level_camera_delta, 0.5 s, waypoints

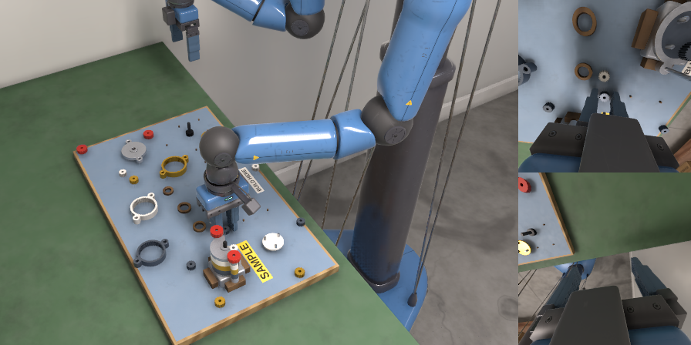R -190 854 1350, 0 100 0, -49 0 87, 94. L -71 965 834, 0 100 0, 86 0 51, 25. Base. Camera 1004, 0 70 72, 100 0 0

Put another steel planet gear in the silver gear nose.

R500500500500500500500 L500488500500500500475 B500500500
